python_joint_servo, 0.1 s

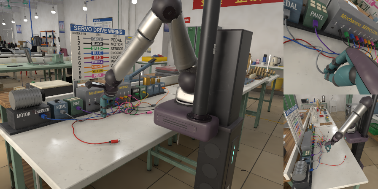R joints -89 40 -50 121 -19 21 98, 405 222 55, 3 4 -100, 87 -50 0, 0, tips 15 39 125, 24 50 126, 7 52 126, -10 43 56, -22 42 51. Torso joints 640. Base. Camera -340 811 403, 63 -74 -25, -75 -66 4
arm.servo_j([-1.555, 0.696, -0.865, 2.112, -0.330, 0.372, 1.705])
arm.gripper.move(0.000)
arm.move_thumb(0.015, 0.039, 0.125)
arm.move_index(0.024, 0.050, 0.126)
arm.move_middle(0.007, 0.052, 0.126)
arm.move_ring(-0.010, 0.043, 0.056)
arm.move_little(-0.022, 0.042, 0.051)
torso.move(0.640)
base.move(0.000, 0.000, 0.000)

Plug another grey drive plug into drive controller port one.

arm.servo_j([-1.576, 0.719, -0.833, 2.039, -0.288, 0.437, 1.707])
arm.move_thumb(0.016, 0.055, 0.120)
arm.move_index(0.022, 0.042, 0.123)
arm.move_middle(0.006, 0.045, 0.122)
arm.move_little(-0.021, 0.041, 0.051)
